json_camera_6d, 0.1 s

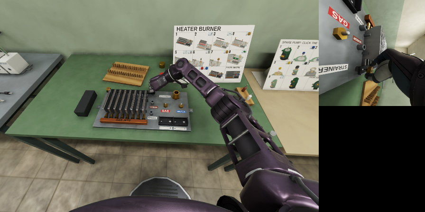R -36 -89 658, -43 9 90, -75 52 -41, 9, tips 13 24 104, 13 55 105, 5 38 53, -8 34 48, -17 32 46. Base. Camera 535, 0 -59 -81
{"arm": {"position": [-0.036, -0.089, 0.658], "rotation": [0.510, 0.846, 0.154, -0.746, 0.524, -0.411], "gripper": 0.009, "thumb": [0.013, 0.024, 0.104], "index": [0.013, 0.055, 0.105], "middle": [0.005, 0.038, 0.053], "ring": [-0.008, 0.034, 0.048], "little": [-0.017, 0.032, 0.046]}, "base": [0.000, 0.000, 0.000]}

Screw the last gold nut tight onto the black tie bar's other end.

{"arm": {"position": [-0.034, -0.091, 0.656], "rotation": [0.482, 0.858, 0.178, -0.736, 0.507, -0.449], "gripper": 0.000, "thumb": [0.014, 0.038, 0.100], "index": [0.015, 0.042, 0.101], "middle": [0.005, 0.038, 0.053], "ring": [-0.008, 0.035, 0.048], "little": [-0.017, 0.032, 0.047]}, "base": [0.000, 0.000, 0.000]}
